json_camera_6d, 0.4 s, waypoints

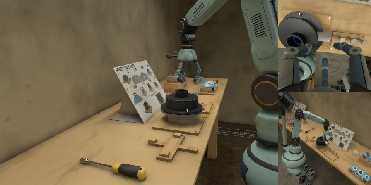R 235 -66 1035, 4 97 23, 75 -18 64, 55, tips 0 -35 146, 30 18 146, -31 18 146. Base. Camera 372, -4 -97 -23
{"arm": {"position": [0.235, -0.066, 1.035], "rotation": [-0.662, -0.148, 0.734, 0.748, -0.180, 0.638], "gripper": 0.055, "thumb": [0.000, -0.035, 0.146], "index": [0.030, 0.018, 0.146], "middle": [-0.031, 0.018, 0.146]}, "base": [0.000, 0.000, 0.000]}

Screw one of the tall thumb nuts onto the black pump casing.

{"arm": {"position": [0.260, -0.073, 1.086], "rotation": [-0.992, 0.009, 0.127, 0.122, -0.237, 0.964], "gripper": 0.054, "thumb": [0.000, -0.036, 0.146], "index": [0.030, 0.018, 0.146], "middle": [-0.030, 0.018, 0.146]}, "base": [0.000, 0.000, 0.000]}
